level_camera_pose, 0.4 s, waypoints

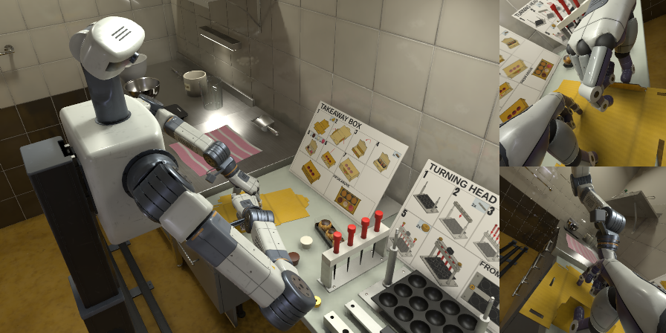R -91 906 1068, -15 88 46, -27 -48 83, 28, tips 16 17 107, 16 77 108, 6 44 75, -10 40 66, -22 39 59. L -60 938 1150, 1 100 0, -94 1 34, 48, tips 12 -3 124, 14 -89 126, 6 -44 73, -10 -41 64, -21 -40 58. Base. Camera 953, -3 55 83, 100 6 0
R477726517485588546473452583028t500500500i500500500m500500500r500500500l500500500 L485734538501600500406501534048t500500500i500500500m500500500r500500500l500500500 B500500500

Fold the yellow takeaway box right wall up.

R475733524492597524471475592028 L485736537500600500406500533049t502500500i501499500m500500499
